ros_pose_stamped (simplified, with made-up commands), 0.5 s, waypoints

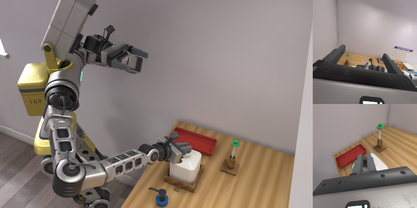R 521 -275 183, 78 47 -41, 51 -86 0, 13. L 342 -126 502, 79 -60 -7, -60 -80 3, 110. Base. Camera 305 -1057 1020, 9 79 -61, 99 -12 0
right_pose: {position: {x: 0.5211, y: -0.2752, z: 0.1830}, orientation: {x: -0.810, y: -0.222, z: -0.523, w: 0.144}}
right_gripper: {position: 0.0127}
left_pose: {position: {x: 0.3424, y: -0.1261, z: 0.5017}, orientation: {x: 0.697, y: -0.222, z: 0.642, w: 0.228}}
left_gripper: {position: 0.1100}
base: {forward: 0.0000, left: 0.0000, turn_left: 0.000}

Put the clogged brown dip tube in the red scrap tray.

right_pose: {position: {x: 0.5226, y: -0.2624, z: 0.3492}, orientation: {x: -0.806, y: -0.249, z: -0.520, w: 0.134}}
right_gripper: {position: 0.0085}
base: {forward: -0.0002, left: 0.0000, turn_left: 0.000}
